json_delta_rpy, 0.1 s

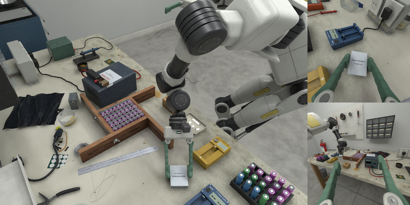R 464 -116 287, 35 93 -7, 93 -34 11, 124. L 392 657 32, -11 73 -67, 99 15 0, 59. Camera 407 1094 746, 12 -74 -67, -99 -15 -1

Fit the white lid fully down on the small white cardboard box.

{"right": {"position": {"x": 0.0, "y": 0.1, "z": 0.0}}, "left": {"position": {"x": -0.2, "y": 0.0, "z": 2.6}, "grip": 0.46}}
